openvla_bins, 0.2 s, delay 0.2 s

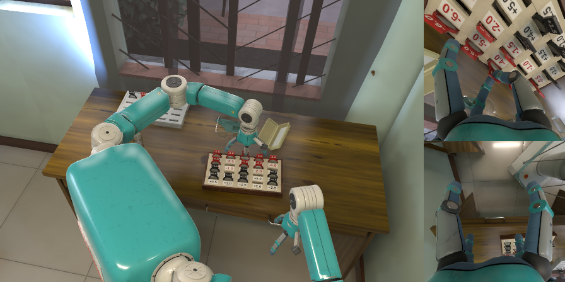R 236 289 1104, 0 67 75, -53 -63 56, 126, tips 0 -73 123, 72 0 123, 0 72 123, -72 0 123. L 132 41 1468, -1 67 74, -12 74 -66, 0, tips 0 7 123, 75 0 122, 0 -6 123, -76 0 122. Base. Camera 1197, 0 -67 -75

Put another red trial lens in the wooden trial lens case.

128 128 128 128 128 128 255 128 128 128 128 128 128 128 128 128 128 128 128 127 130 130 128 128 128 0 128 128 128 128 128 128 128 128 128 128 128 128 128 128 128
